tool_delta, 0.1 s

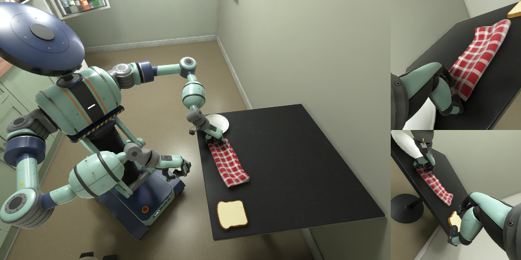R -94 674 352, 24 92 -29, 93 -14 34, 18, tips 17 24 107, 17 70 108, 6 44 75, -10 40 66. L 69 830 624, 4 100 -2, -98 4 21, 14, tips 17 -26 105, 18 -66 106, 6 -44 70, -10 -40 63. Camera 826, -4 75 66, 100 5 0

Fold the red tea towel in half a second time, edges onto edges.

R500501501500500500501t500500501i499501500m500500500r500500499 L498498506499500497507t500506501i499493502m500500504r500500502
